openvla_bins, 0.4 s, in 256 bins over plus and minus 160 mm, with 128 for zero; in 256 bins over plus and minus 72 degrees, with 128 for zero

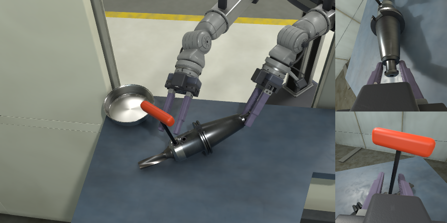R 5 41 1009, -30 93 -23, -89 -19 41, 30. L 211 21 1093, -46 87 19, -14 -29 95, 35. Camera 930, -6 -64 -76

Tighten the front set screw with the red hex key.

126 127 128 126 117 112 218 128 128 128 128 128 128 2
